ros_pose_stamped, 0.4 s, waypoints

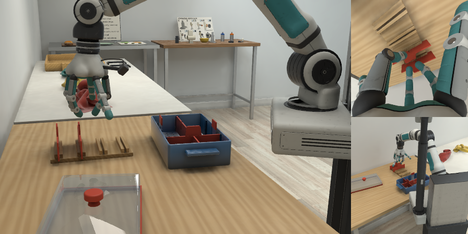R 642 225 1001, 7 5 -100, 83 55 8, 29, tips 0 -22 147, 111 -36 131, 13 18 146, -13 18 147, -112 -37 129. Base. Camera 196 1197 1262, 20 -94 -26, -98 -21 0
pose: {position: {x: 0.6421, y: 0.2247, z: 1.0007}, orientation: {x: 0.474, y: 0.880, z: 0.036, w: 0.019}}
gripper: {position: 0.0287}
thumb: {thumb_x: 0.0000, thumb_y: -0.0223, thumb_z: 0.1470}
index: {index_x: 0.1112, index_y: -0.0364, index_z: 0.1307}
middle: {middle_x: 0.0132, middle_y: 0.0181, middle_z: 0.1465}
ring: {ring_x: -0.0134, ring_y: 0.0179, ring_z: 0.1469}
little: {little_x: -0.1124, little_y: -0.0365, little_z: 0.1292}
base: {forward: 0.0000, left: 0.0000, turn_left: 0.000}

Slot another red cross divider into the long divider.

pose: {position: {x: 0.6603, y: 0.2270, z: 0.9875}, orientation: {x: 0.513, y: 0.857, z: 0.036, w: 0.020}}
gripper: {position: 0.0290}
thumb: {thumb_x: 0.0000, thumb_y: -0.0219, thumb_z: 0.1463}
index: {index_x: 0.1140, index_y: -0.0373, index_z: 0.1283}
middle: {middle_x: 0.0135, middle_y: 0.0182, middle_z: 0.1464}
ring: {ring_x: -0.0137, ring_y: 0.0181, ring_z: 0.1469}
little: {little_x: -0.1126, little_y: -0.0365, little_z: 0.1291}
base: {forward: 0.0001, left: 0.0000, turn_left: 0.000}
